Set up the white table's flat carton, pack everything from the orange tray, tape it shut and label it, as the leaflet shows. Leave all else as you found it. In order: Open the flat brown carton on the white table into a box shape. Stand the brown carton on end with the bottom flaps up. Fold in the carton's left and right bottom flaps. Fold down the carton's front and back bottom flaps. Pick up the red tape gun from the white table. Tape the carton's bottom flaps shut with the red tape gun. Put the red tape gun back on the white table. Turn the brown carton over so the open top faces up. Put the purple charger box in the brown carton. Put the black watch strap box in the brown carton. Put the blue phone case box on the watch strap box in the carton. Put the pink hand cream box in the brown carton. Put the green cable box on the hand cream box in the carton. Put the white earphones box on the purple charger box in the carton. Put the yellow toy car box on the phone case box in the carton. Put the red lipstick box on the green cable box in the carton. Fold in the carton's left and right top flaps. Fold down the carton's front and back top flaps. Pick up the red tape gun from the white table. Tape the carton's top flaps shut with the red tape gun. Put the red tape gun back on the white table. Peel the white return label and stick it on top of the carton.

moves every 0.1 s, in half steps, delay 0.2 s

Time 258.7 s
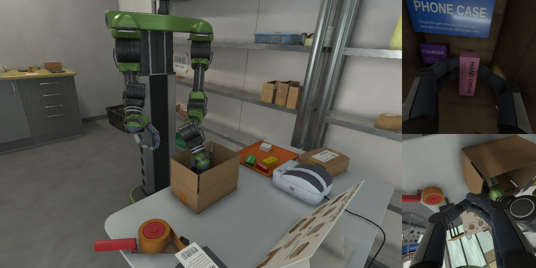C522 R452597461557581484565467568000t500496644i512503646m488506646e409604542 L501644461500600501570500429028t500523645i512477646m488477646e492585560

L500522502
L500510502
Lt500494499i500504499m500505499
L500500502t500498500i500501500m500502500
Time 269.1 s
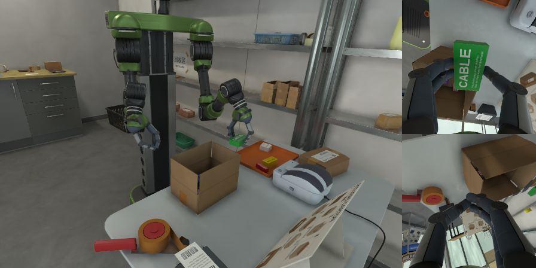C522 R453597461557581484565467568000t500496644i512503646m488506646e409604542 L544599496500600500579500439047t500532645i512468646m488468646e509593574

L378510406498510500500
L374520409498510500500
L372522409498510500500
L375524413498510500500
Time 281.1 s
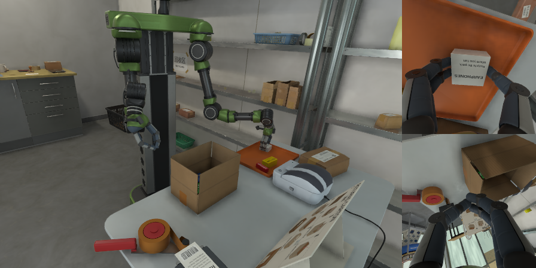C522 R453597461557581484565467568000t500496644i512503646m488506646e409604542 L609654594500600500559500581057t500537645i512463647m488463647e518602610

Lt500492499m500509499
Li500509499
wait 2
L498488500
L498472500
L496446499498500498500
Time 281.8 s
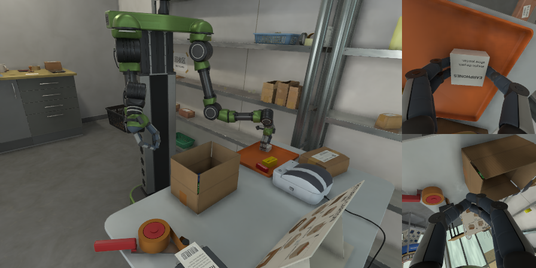C522 R453597461557581484565467568000t500496644i512503646m488506646e409604542 L609654594500600500559500581055t500536645i512463646m488463646e518602610

L493424497496498499500
L480416487487492494500
L466416473478484489500
L445430453463474481500
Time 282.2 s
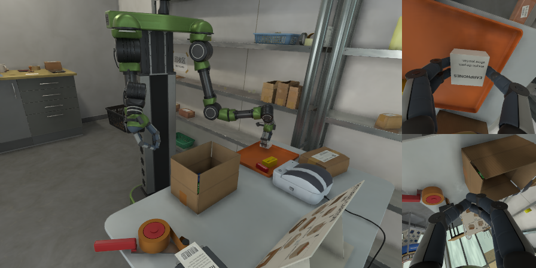C522 R453597461557581484565467568000t500496644i512503646m488506646e409604542 L608646593501600499559500581055t500536645i512463646m488463646e518602610

L429440437452464476500
L415450427444458474500
L410452422440456474500
L408454418438454478500
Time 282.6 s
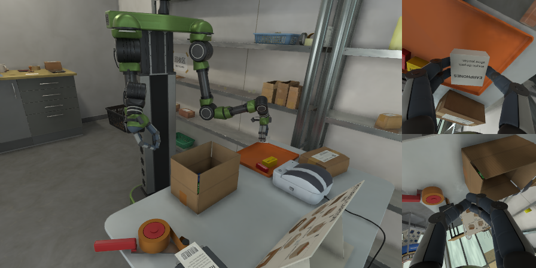C522 R453597461557581484565467568000t500496644i512503646m488506646e409604542 L599634584515596478545514588055t500536645i512463646m488463647e507604614

L408454418437452481500
L406452418438450487500
L406452418436448491500
L407450416437448497500
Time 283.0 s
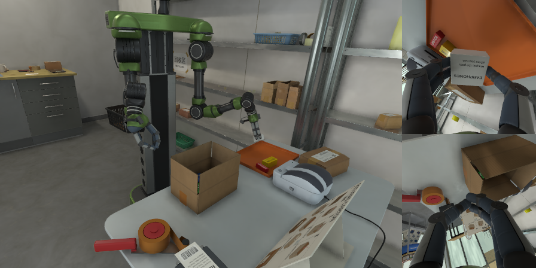C522 R453597461557581484565467568000t500496644i512503646m488506646e409604542 L585626570535582454525539589055t500536645i512463646m488463647e492605621

L407450414438448503500
L409450414440448506500
L409450416443448512500
L411452416444448516500
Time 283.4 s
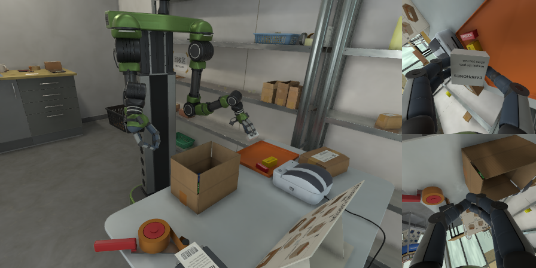C522 R453597461557581484565467568000t500496644i512503646m488506646e409604542 L571618556551564442501567574055t500536645i512463646m488463646e484604630

L411452416446448520500
L411454414449448525500
L409452412452448529500
L408452408454446533500
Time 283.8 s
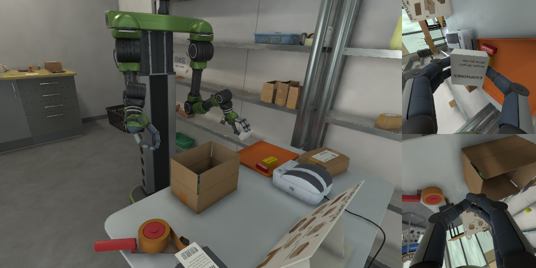C522 R453597461557581484565467568000t500496644i512503646m488506646e409604542 L559611545562553441479583552055t500536645i512463646m488463646e485603634

L406454406457446538500
L406454404459446542500
L406456406462446548500
L406458406467446551500
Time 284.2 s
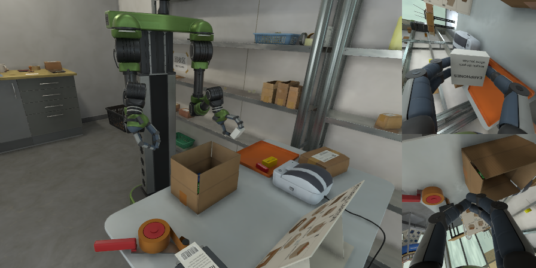C522 R453597461557581484565467568000t500496644i512503646m488506646e409604542 L543603529570551449450585517055t500536645i512463646m488463646e494605625

L406460406471446555500
L406464406478446558500
L408468406482446559500
L410472406488448560500
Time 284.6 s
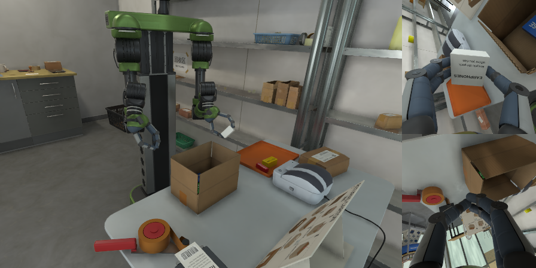C522 R453597461557581484565467568000t500496644i512503646m488506646e409604542 L528597514567563461428568486055t500536645i512463646m488463646e497604605

L410478406493450564500
L410488408497450565500
L412498407503452566500
L412512409509454565500
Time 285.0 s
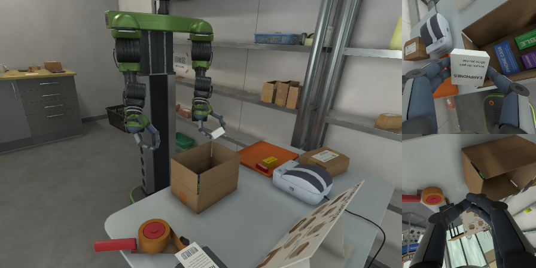C522 R453597461557581484565467568000t500496644i512503646m488506646e409604542 L516594501555579473418544463055t500536645i512463646m488463646e497600590

L414522409513456567500
L417530411517456564500
L421534416517460562500
L438530432515468550500
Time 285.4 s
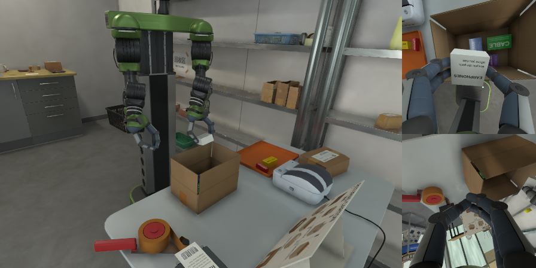C522 R452597461557581484565467568000t500496644i512503646m488506646e409604542 L499598485525596490420515441055t500536645i512463646m488463646e497592570

L455522452512476539500
L474512473505486523500
L488506490
hold
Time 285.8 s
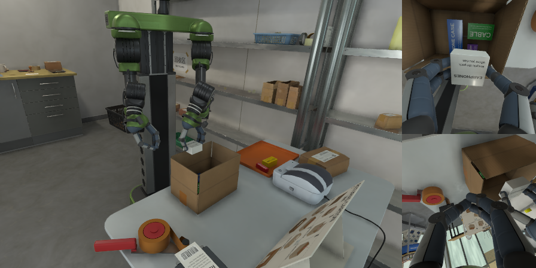C522 R452597461557581484565467568000t500496644i512503646m488506646e409604542 L491602476503600500428503431055t500536645i512463646m488463646e498587564

hold
hold
hold
hold
hold
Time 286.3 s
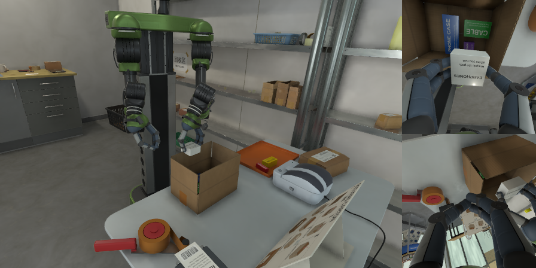C522 R452597461557581484565467568000t500496644i512503646m488506646e409604542 L490602475500600500429500430055t500536645i512463646m488463646e498587563

L503498504
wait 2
L501510504
L501524504
L501552504
L501576504
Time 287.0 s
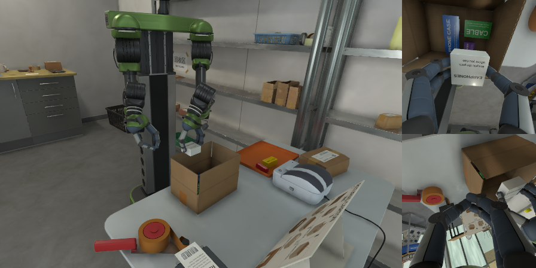C522 R452597461557581484565467568000t500496644i512503646m488506646e409604542 L490603475500600500429500430055t500536645i512463646m488463646e498587564

L500598502
L501612504
L500616502
L501620504
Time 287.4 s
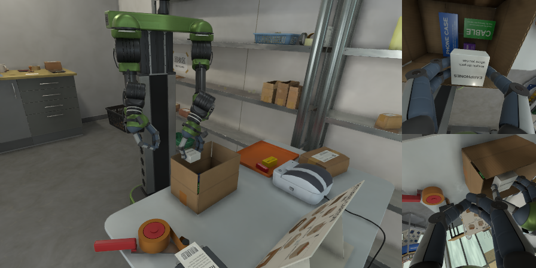C522 R452597461557581484565467568000t500496644i512503646m488506646e409604542 L490615475500600500429500430055t500536645i512463646m488463646e498590569

L501614504
L501604504
L500580502
L501558504
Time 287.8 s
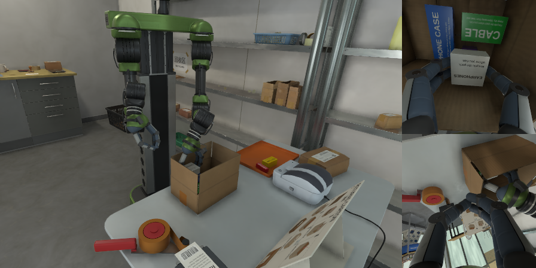C522 R452597461557581484565467568000t500496644i512503646m488506646e409604542 L490632475500600501429500430055t500536645i512463646m488463646e498593572

L501536504
L501522504
L500512502
Lt500494499i500505499m500506499
